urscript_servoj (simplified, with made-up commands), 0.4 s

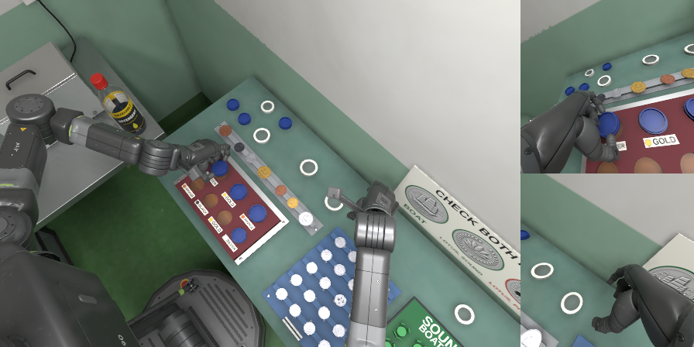R joints 72 29 -68 72 60 -56 37, 644 -112 82, -4 24 -97, 99 16 0, 48, tips 15 4 124, 15 90 124, 6 43 74, -10 40 66, -21 39 59. L joints 61 65 -81 125 31 -63 92, 442 227 33, 6 -24 -97, -97 -25 0, 27, tips 16 -18 107, 17 -76 108, 6 -44 67, -10 -41 60, -21 -40 54. Torso joints 279. Base. Camera 337 -203 911, 19 35 -92, 76 -64 -9
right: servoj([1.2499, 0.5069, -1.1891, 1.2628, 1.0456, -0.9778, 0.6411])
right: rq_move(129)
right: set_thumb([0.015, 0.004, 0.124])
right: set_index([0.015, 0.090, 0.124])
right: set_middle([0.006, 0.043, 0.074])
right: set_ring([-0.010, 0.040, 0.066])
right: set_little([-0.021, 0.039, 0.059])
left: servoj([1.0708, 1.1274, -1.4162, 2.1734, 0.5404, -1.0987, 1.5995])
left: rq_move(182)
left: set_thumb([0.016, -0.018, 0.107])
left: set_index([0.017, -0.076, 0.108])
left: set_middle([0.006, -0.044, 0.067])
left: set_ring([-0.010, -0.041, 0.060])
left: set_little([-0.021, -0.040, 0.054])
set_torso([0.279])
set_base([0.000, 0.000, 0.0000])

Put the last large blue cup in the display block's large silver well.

right: servoj([1.2498, 0.5065, -1.1891, 1.2619, 1.0459, -0.9776, 0.6406])
right: set_thumb([0.015, 0.004, 0.123])
left: servoj([1.0339, 1.1158, -1.4264, 2.1502, 0.4934, -1.0728, 1.6174])
left: rq_move(222)
left: set_thumb([0.016, -0.020, 0.106])
left: set_index([0.016, -0.073, 0.108])
left: set_middle([0.006, -0.044, 0.068])
